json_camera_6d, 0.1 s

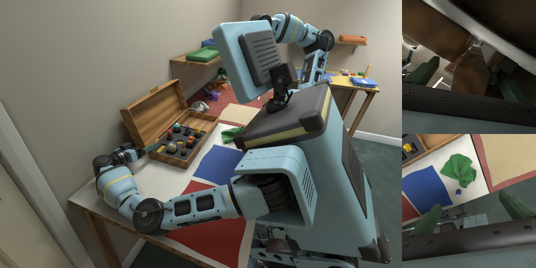R 237 -277 918, -3 84 55, 54 -45 71, 110. L -256 49 900, 53 -37 76, -82 -2 57, 108. Base. Camera 1374, 3 -84 -55
{"right": {"position": [0.237, -0.277, 0.918], "rotation": [-0.844, -0.312, 0.436, 0.536, -0.450, 0.715], "gripper": 0.110}, "left": {"position": [-0.256, 0.049, 0.900], "rotation": [0.192, 0.930, 0.313, -0.823, -0.021, 0.567], "gripper": 0.108}, "base": [0.000, 0.000, 0.000]}

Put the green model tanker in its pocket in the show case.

{"right": {"position": [0.237, -0.277, 0.918], "rotation": [-0.844, -0.313, 0.436, 0.536, -0.450, 0.715], "gripper": 0.110}, "left": {"position": [-0.258, 0.052, 0.894], "rotation": [0.193, 0.930, 0.312, -0.823, -0.020, 0.568], "gripper": 0.108}, "base": [0.000, 0.000, 0.000]}
